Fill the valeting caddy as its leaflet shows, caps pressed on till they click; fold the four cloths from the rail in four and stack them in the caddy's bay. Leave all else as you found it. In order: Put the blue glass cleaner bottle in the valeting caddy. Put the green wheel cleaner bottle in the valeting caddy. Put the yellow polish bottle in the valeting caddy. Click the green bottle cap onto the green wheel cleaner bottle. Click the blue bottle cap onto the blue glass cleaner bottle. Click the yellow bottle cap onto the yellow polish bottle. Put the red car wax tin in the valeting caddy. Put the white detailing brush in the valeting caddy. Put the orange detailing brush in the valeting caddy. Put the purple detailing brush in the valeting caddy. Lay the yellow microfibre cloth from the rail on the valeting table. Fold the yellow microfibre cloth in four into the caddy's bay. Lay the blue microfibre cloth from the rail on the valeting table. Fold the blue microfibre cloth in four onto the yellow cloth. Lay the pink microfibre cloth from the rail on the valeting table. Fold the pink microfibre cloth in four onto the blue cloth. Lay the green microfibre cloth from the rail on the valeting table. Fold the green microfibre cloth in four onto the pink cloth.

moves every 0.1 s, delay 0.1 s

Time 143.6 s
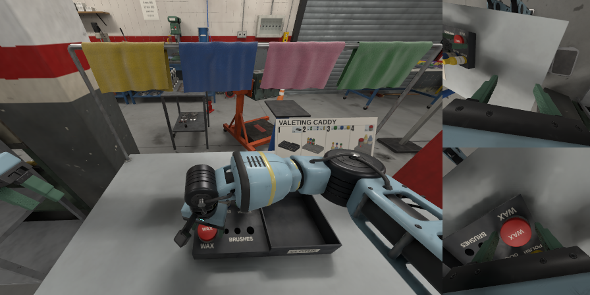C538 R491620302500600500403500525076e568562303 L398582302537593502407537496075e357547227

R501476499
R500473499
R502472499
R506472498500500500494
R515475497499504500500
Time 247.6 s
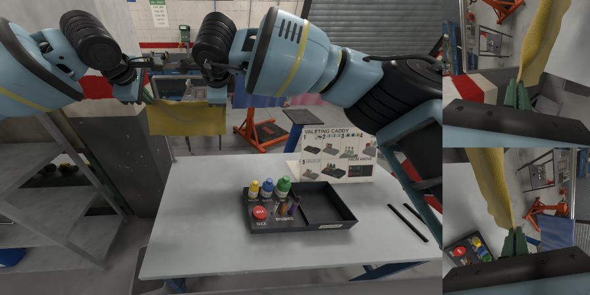C538 R499549369501576565501434576003e571523310 L445549370501575566499566425003e387534288

R498547502 L497546499500499500500
R498546502499498500500 L498546499500498500500
R498545503 L498545500e496518498
R498545503500499500500 L498545500500499500500e496517498
R498545502500498501500 L498546499500498500500e497519498
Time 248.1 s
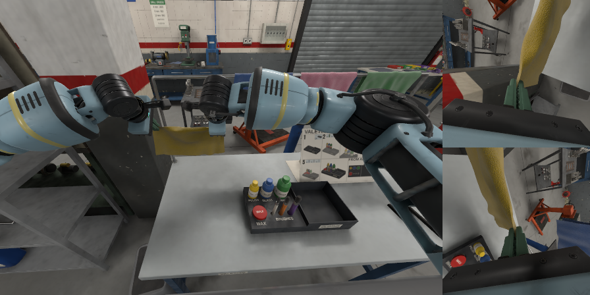C538 R498574371499576565498435576003e572535313 L444573370499576565501565424003e384545287

R498547502 L498547499
R498544503500498500500 L498544500500499500500
R498546502 L497546499499498501500
R498542501500499500500 L498543498e501517500
R498539500500498500500 L499539498500499500500e501515499
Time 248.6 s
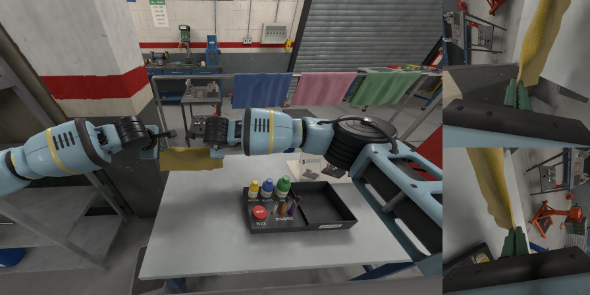C538 R497598372497576565497435576003e572549314 L442598370497576564504564424003e383557286

R499537497 L499537496e500516498
R500535495 L499536494e500516497
R500536492 L500536492e500520495
R500532491 L500532491e500526492
R500531490 L500530489e501531490
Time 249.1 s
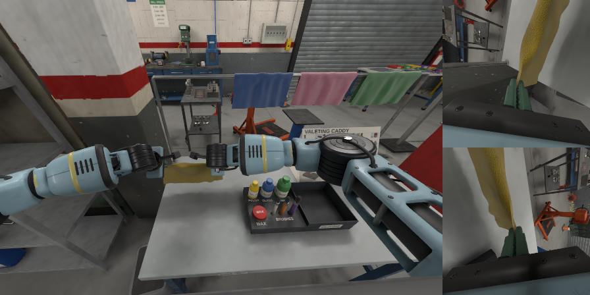C538 R496618370496576564495435576003e571559314 L442618367496577564504564424003e383566284

R501528489 L500528488e501532488
R501525486 L500525486e500529487
R501523483 L500523484e499525486
R502522480 L500522481500499501500e499523485
R502519480 L501519480e499522485
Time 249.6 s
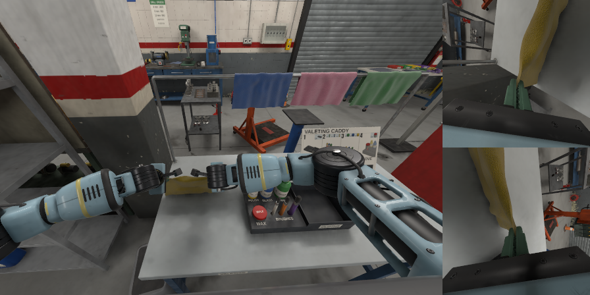C538 R497633364496576564495436576003e571568312 L442633360497577564504564423003e383581278

R501519480 L501519480e499521483
R501520480 L501520480e499521482
R500517480 L501518481e499520482
R501519479 L501520480e500520482
R502518480 L501518480e500519481
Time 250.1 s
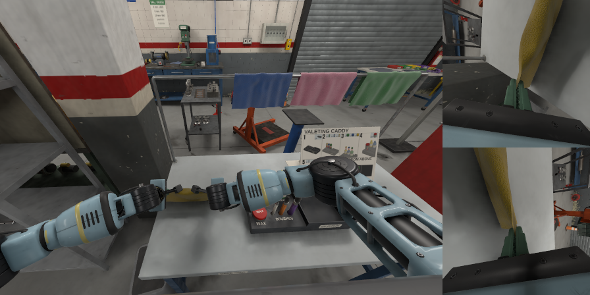C538 R497644353496576565495435576003e571574311 L443644350496577564505564423003e382592269

R502516482 L501516481e501518480
R501518480 L501517481e502518479
R501516480 L501516481e502517479
R501514480 L501515480e502516479
R501514480 L501514479e502516478
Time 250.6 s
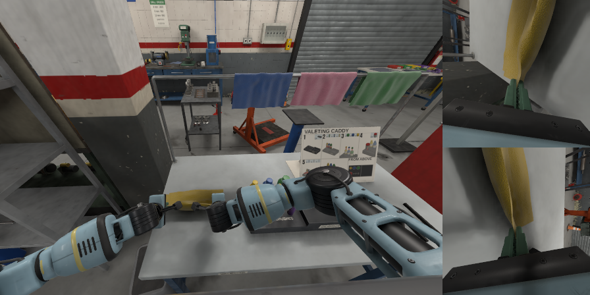C538 R498653342496576565495435576003e571581308 L443653339496577564505564423003e383602258

R501512481 L501511481e503514478
R501509482 L501510482e504513479
R501507482 L501507482e504512479
R502505483 L501506482500500501500e503511479
R501502485 L500502485e503508483
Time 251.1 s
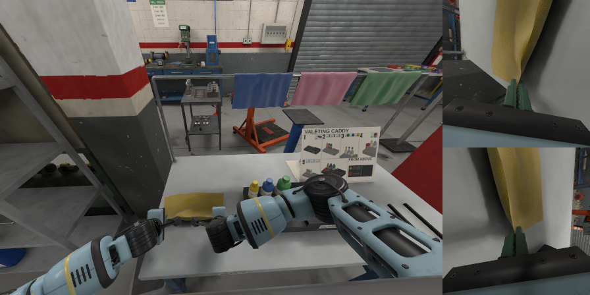C538 R499659332496576565495435576003e571586306 L444659329497577564505564423003e384609246

R501501488 L500501488e502505486
R500501491 L501501491e502505489
R500500495 L501500495e503504492
L500501497e502503495
hold
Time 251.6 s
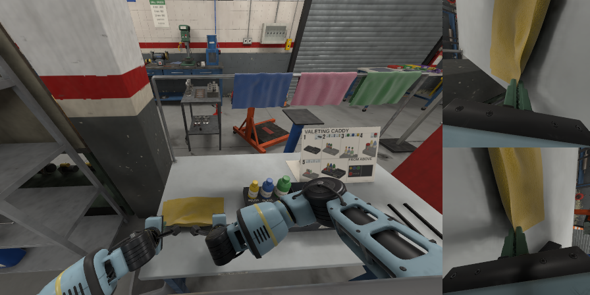C538 R499660326496576564495435576003e571588305 L445660323496577564505564424003e385613239

hold
hold
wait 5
R500500500500500500517 L500500500500500500517
hold
hold
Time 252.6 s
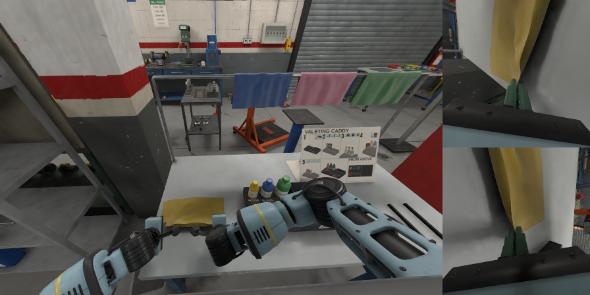C538 R499659326496576564495435576007e570588305 L444659323496576564505564424003e386613239

hold
hold
hold
hold
hold
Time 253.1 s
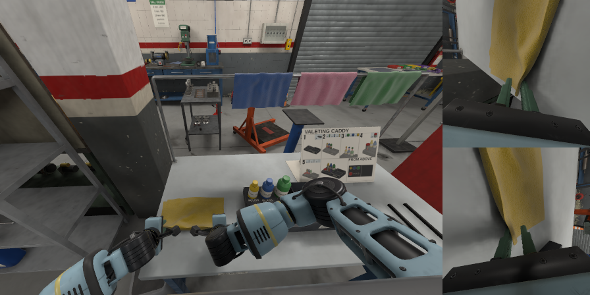C538 R499659326496576565495435576020e571588305 L444659323496576564505564424020e386613239

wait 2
R500499498 L500499498
R501498495 L500497495
R501495491 L500495491e500502491
R501493488499500500503 L501493488499500500503e503505486
R501492489498499498500 L502492487498501502500
R502491493497497496500 L502492488497502504500
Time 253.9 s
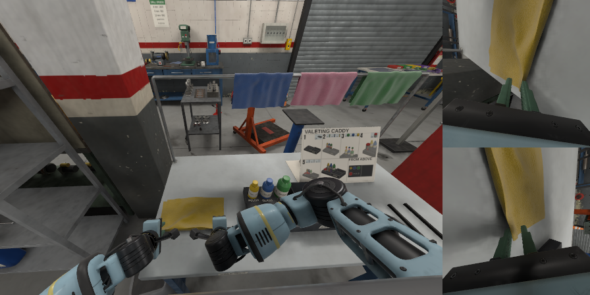C538 R499658322496577564495436577023e571587305 L445657319496577564505564423023e386614235

R502492500494495493500 L504493491493503507500
R503492508491494490504 L505493495489504510504
R503492512490493488500 L506493498488505511500
R503492511490493487500 L506494498488505511500
R503491510490493488500 L506494497488505511500
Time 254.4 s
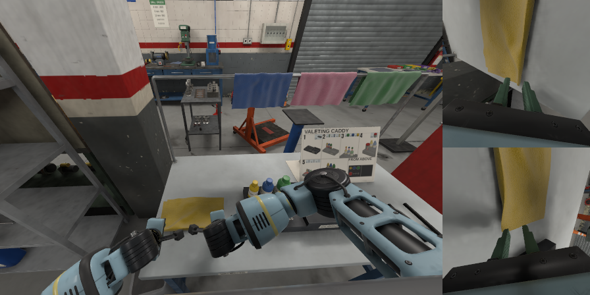C538 R501653324503584554479447582027e570580308 L447653315489584553490553416027e389615241

R503490510490492488504 L505493497488505511504
R503491511489492488500 L506492497488505511500
R503491511489493488500 L506492497488505511500e516499527
R504491511490493488500 L506492498488505511500e514495530
R504490511490493488503 L508492498488506511503e505480543
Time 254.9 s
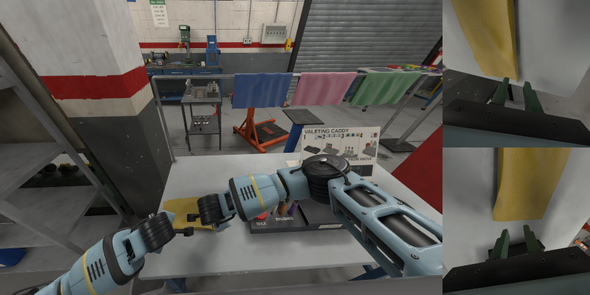C538 R502648329516591538458471586031e566572312 L450649313475590537472530409031e398616254

R503491510491493489500 L509493499489506509500e497462555
R502492510492494490500 L506493500490504509500e497454554
R502494509492493492503 L506495500491505508503e504464541
R500494510492490495500 L512496500492509505500e511479527
R497497510492489497500 L520499500493513503500e514489520
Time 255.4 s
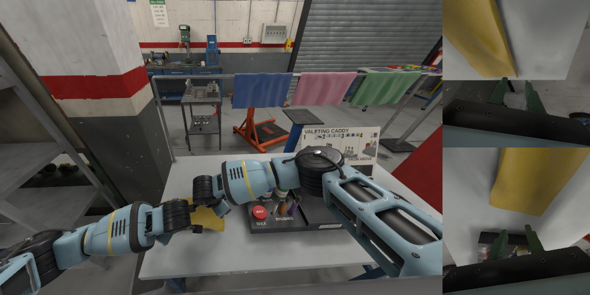C538 R505644335529592526443495582037e561567313 L452646313461589523460506409037e399600278

R493498511493488500500 L527501503494517501500e516488520
R490500510492488502505 L532503504495519500505e518486521
R489500509492489503500 L534504505496520500500e521485522
R487499508492490502500 L535505504496521501500e524489521
R487499508492491501500 L535505504496520503500e527495518
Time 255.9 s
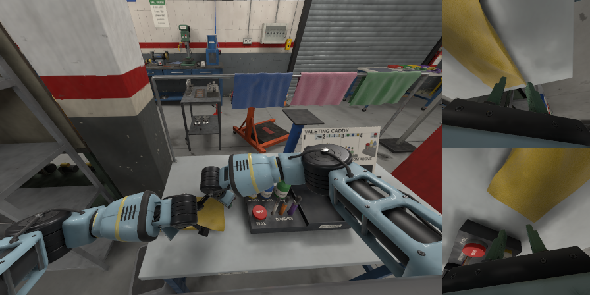C538 R505646341520595522420502560042e565566313 L462645316470592524438501421042e402592287

R488501505491490500505 L533503506496518503505e528497516
R489501506492490500500 L533503507495518503500
R487500506493490500500 L533504506495519504500
R487500506493491499500 L533504505495519504500
R488501505493490498504 L533504505494519504504
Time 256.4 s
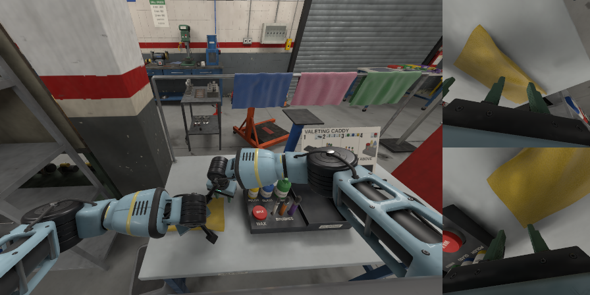C538 R503647347506599512406502535047e567567312 L476647318484595528416502445047e408589291

R490503505494490497500 L532504506494519504500
R498504510494489498503 L527503506495518503503
R499504510494487501500 L526503505495517500500
R499503509494487502500 L524502504496516499500
R499503508494488502500 L521502504497514498500e512495506
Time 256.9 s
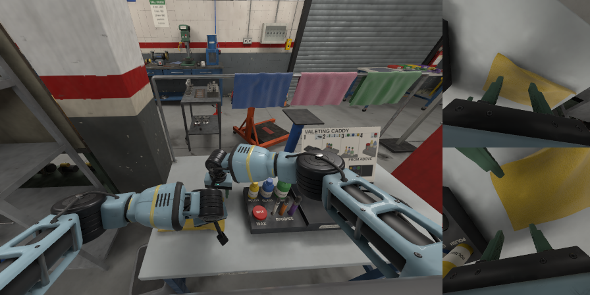C538 R500648351503600500401503510054e561570312 L492648321492597524403498476054e419588296

R499502507495490502500 L517502503498511498500
R499502505497493501500 L511501502498508499500
R500501502499496500503 L506500501499504499503
hold
hold
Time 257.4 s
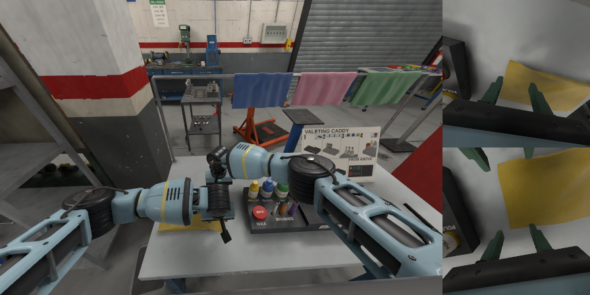C538 R499649354501600493400500494057e556572311 L499649322499598521400500494057e424587298

L500500500500500500500
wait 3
R499502500 L499502500
R497506500500500500497 L499506499500500500497
R494512499 L498512497499500500500
R492516498 L497516496
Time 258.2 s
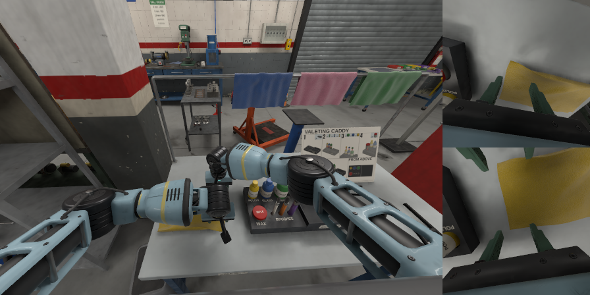C538 R499650354501600493400500494054e555572311 L499650322499598521400500494057e424588297

R491517498 L496518496
R491517499500500500496 L497517496499500500496
R494515499 L498514496
R495511499 L498512497
R497508500 L499509499
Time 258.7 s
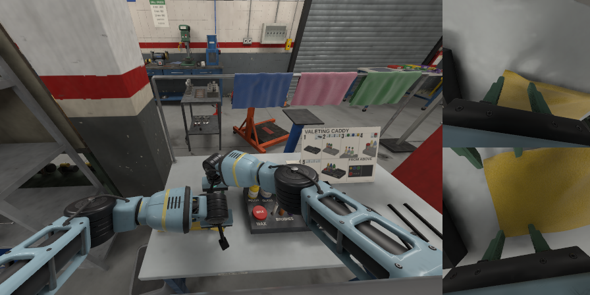C538 R495659353501600493400500494050e547578308 L498659320499598519400500494050e423592295

R499507500 L499507499
R500507500 L500506499
R500506500 L500506500
R500504500
R500503500 L500502500
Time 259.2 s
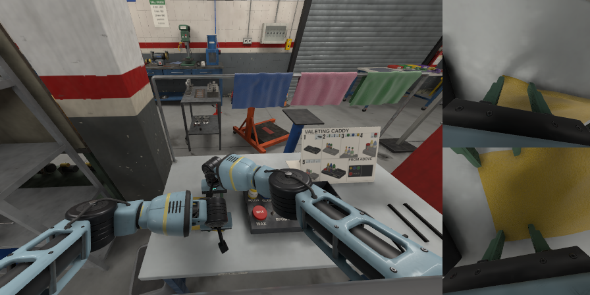C538 R494663353501600493400500494050e544580306 L498663320499598519400500494050e423594294

hold
R500503499500500500500
hold
hold
L500500502
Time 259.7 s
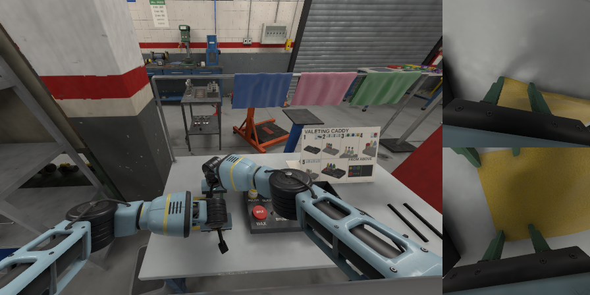C538 R493663353500600493400499494050e545580306 L498663320499598519400500494050e423594294

L500500503
L500499504
L500500505
L500501505
L500502503
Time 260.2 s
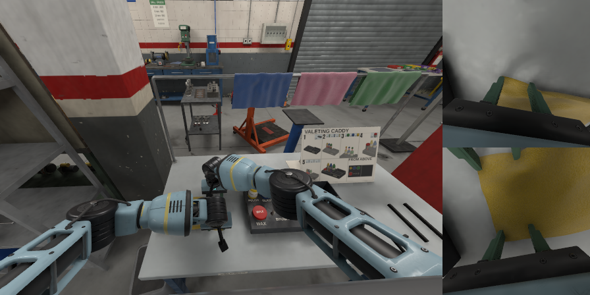C538 R493663353500600493400499494050e545580306 L498663321499598519400500494050e424594294

L499502501
L499503500
hold
hold
R501502500500500499495 L499502500500500501495
hold
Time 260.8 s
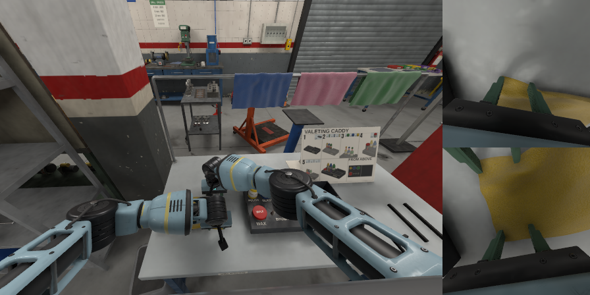C538 R494663353500600493400499494050e545580306 L498663322500598519400501494050e424594294

hold
hold
R501502500499500500495 L499502501500500501495
hold
hold
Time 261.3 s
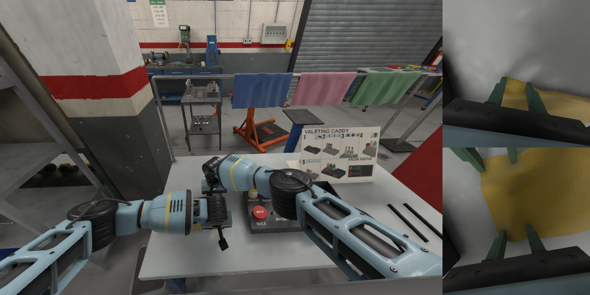C538 R493663353499600493400499494040e545580306 L498663322499598519400500494040e424594294

L499502500
R501502499500500499495 L499502500500500500495
hold
hold
hold
R501502500500501499494 L499502500500500501495
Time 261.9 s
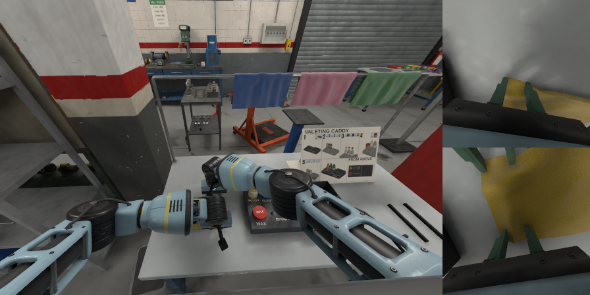C538 R493663353500600493400499493035e545580306 L498663322500598520400501494035e424594294

hold
hold
hold
R501502500499500500496 L499502500499500500494
hold
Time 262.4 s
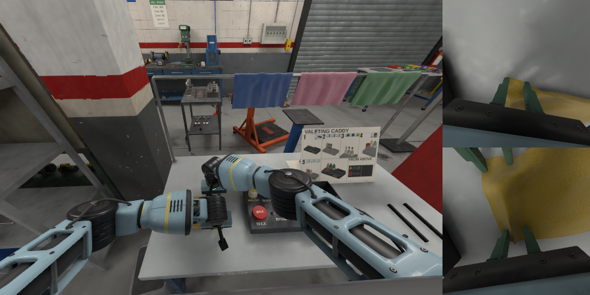C538 R493663353500600493400500494025e544580306 L498663322499598520400500494024e424594294

R501502500500500500500
hold
R501502500500500500494 L499502500500500501496
Le501497501
hold
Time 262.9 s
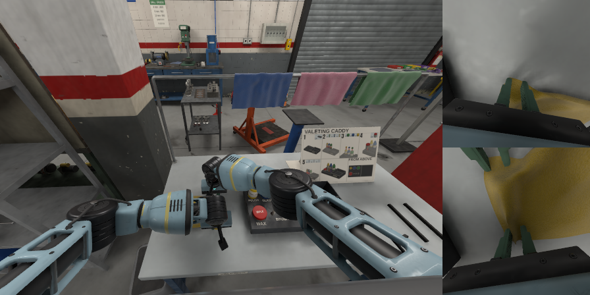C538 R493663353500600493400499494020e545580306 L498663322499598519400500494020e424594294

hold
hold
R501502500500500499495 L500502500500500500494
hold
hold
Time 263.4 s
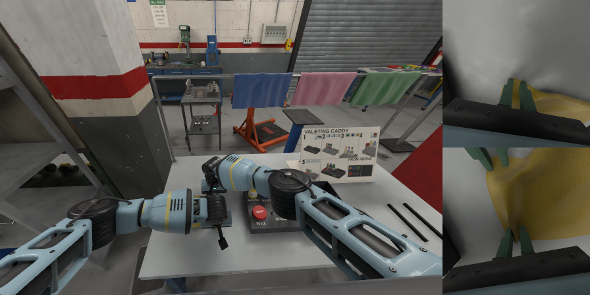C538 R493663353500600493400500494015e544580306 L498664322499598519400500494014e424593295

hold
R501502500499500500495 L499502499500500500496
hold
hold
hold
R501502499500500500497 L500502500500500501497
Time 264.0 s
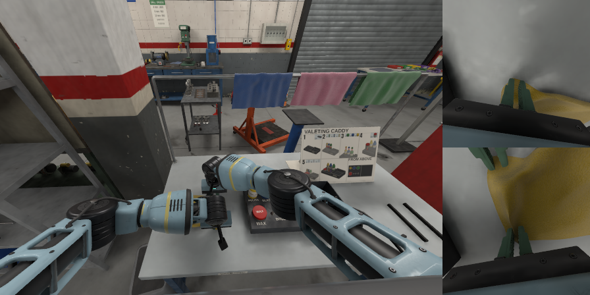C538 R494663353500600493400500494011e544580306 L498664322499598520400501494010e424593294

R501502499500500500504
hold
hold
R500502500500501499504 L499502500499500500497
hold
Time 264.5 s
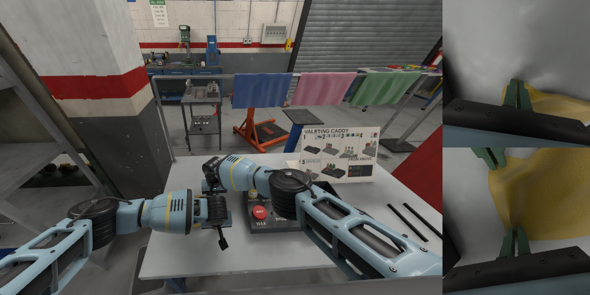C538 R494663353500600493400499494007e545580306 L498664322499598520400500494004e424593295

R501502500500500500504
hold
hold
hold
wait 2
L499502500500500500507
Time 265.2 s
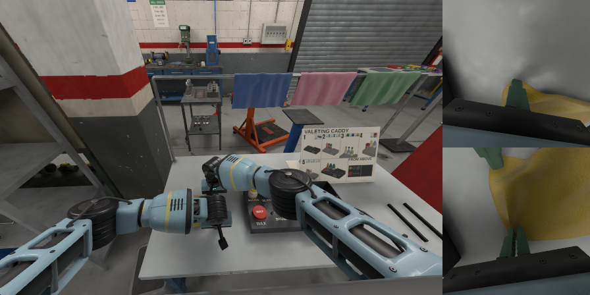C538 R494663353500600493400500494006e545580306 L498664322499598519400500494000e424593295

hold
L500502499
hold
L500502499500500500509
L500502498
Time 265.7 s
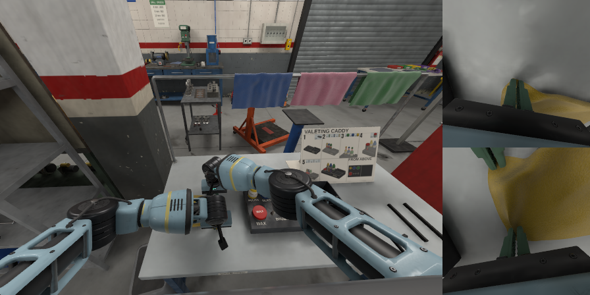C538 R494663353500600493400500494006e545580306 L498664322499598519400500494011e424593295

L500502498500500500508
L500502498
L500502498500500500509
L500501497
L500501497500500500509
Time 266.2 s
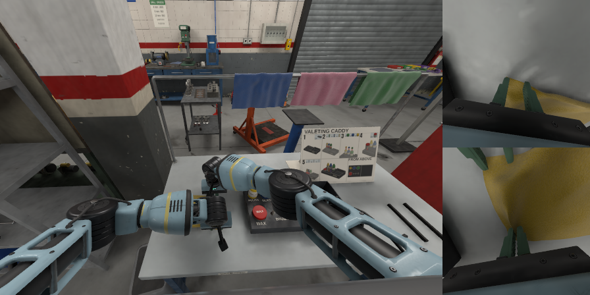C538 R494663353500600493400500494006e545580306 L498664321499598520400501494030e424593294

hold
L500501498500500501508
hold
L500500499499500500503
L500498499
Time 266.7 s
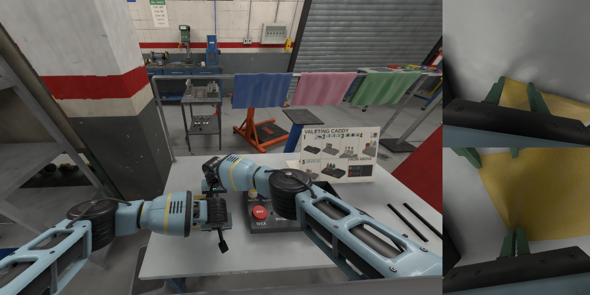C538 R494663353500600493400500494006e545580306 L498664320499598520400500494050e424594294

L500495500500500500500
L500492501
L500493502
L500495501
L500497501
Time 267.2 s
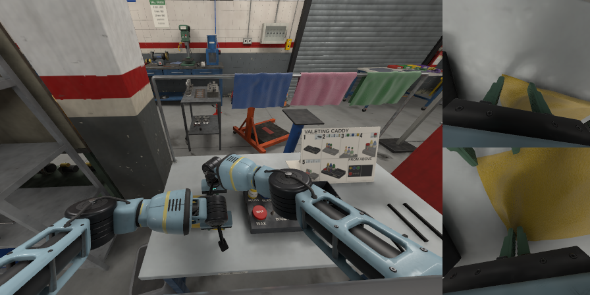C538 R494663353500600493400500494006e545580306 L498661320499598519400500494050e423593295

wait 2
L500500500
hold
L500500501
L500501503
L500502505
L499502506
